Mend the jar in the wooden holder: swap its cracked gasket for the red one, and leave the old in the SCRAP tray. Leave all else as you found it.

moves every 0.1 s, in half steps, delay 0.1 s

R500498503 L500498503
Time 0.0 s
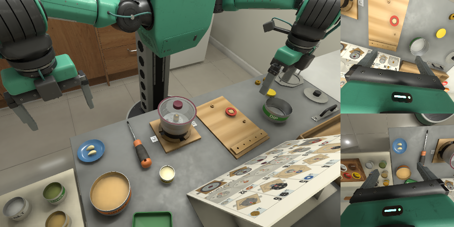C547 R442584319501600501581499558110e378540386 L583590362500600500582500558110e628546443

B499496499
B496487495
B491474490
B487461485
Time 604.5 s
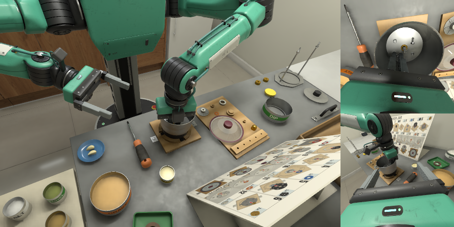C547 R469592342594526478477500403110e327555361 L506625344500600501598500518008e568550411

L502498501499508502500
L502498501499546502500
L502498501498588499500e503518497
L500498500500610500500e501518496
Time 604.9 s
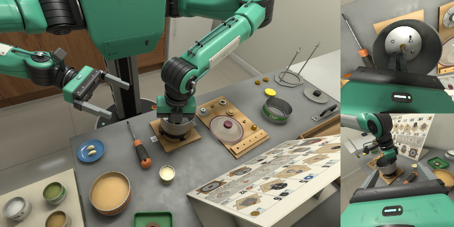C547 R469592342594526478477500403110e327555361 L506625344500600500600500496008e568551412

L500498500499616502500
L499498502499616502500e504514501
L499498502499616502500
L499498502500614500500
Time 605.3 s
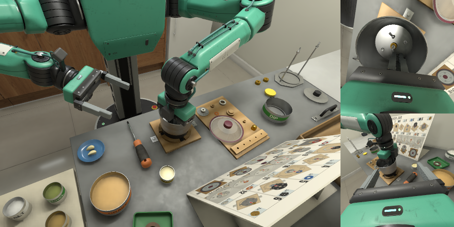C547 R469592342594526478477500403110e327555361 L506625344500600500572500431008e569555411

L500498503500614500500e503514500
L500500503500614500500
L500498503500614500500e500512497
L500500503500614500500
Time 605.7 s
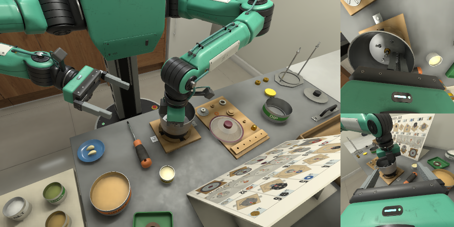C547 R469592342594526478477500403110e327555361 L506625344500600500497500400008e570558411

L500498503500616500500e500514497
L502498504500616500500
L503500505501616498500e497506497
L503500505501616498500
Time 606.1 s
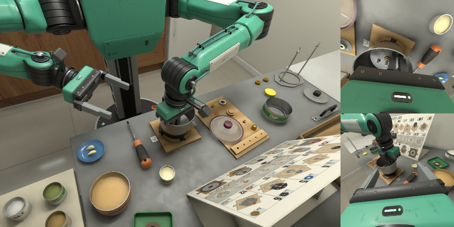C547 R468592342594526477477500403110e327554361 L506625343499600500418499443008e571560411

L502500504500616497500
L503500505501616496500e495510493
L503498503500608497510
L500498503500568500507
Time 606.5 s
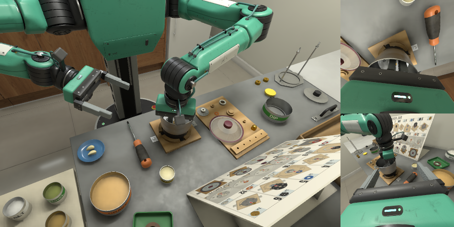C547 R469592342594526478477500403110e327554361 L506625344500600500403500523008e571562411

L500498503500526500500
hold
L500496503
L503486505
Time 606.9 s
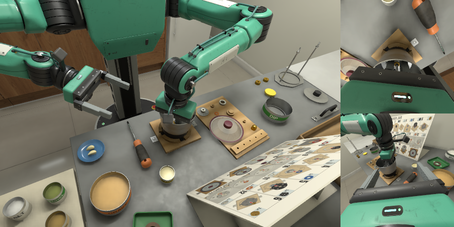C547 R469592342594526478477500403110e327554360 L506625344500600500410500543015e571563411

L504476508500492500500
L502480507500454500500e497484500
L500492503500412500500e494486498
L500498500500390500500e496488499
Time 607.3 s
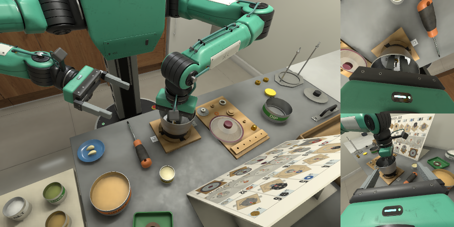C547 R469592342594526478477500403110e327554360 L507622344500600500402500522015e571561412

L500498503500384500500
L502498504500386500500
L500498503498386499500e497488500
L500498503498386499500
